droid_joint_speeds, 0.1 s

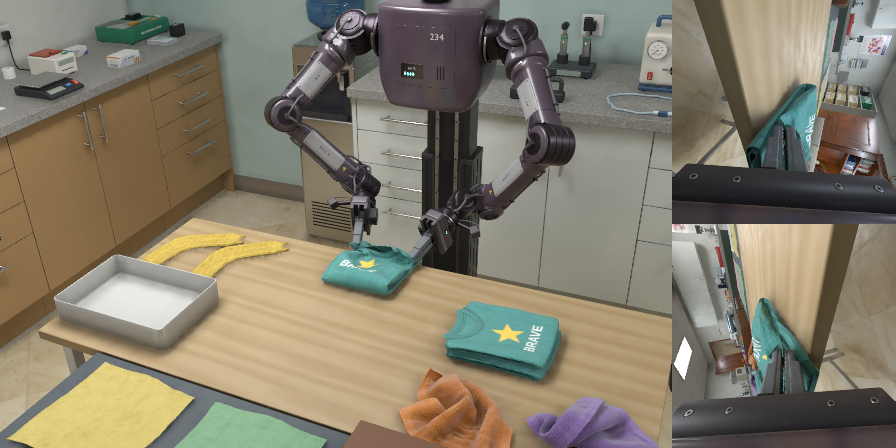R joints 49 30 -141 99 84 -43 -40, 406 -86 29, 89 27 -36, -34 -11 -93, 3. L joints 53 29 -143 99 80 -42 -36, 417 77 30, 88 -31 -36, 34 -12 93, 3. Torso joints 811. Base. Camera 1895 654 985, -78 -42 -47, -45 89 -5

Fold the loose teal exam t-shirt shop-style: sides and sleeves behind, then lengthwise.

[0.00, 0.00, 0.00, 0.00, 0.00, 0.00, 0.00, 0.85, 0.00, 0.00, 0.00, 0.00, 0.00, 0.00, 0.00, 0.84, 0.000, 0.000, 0.000, 0.00]
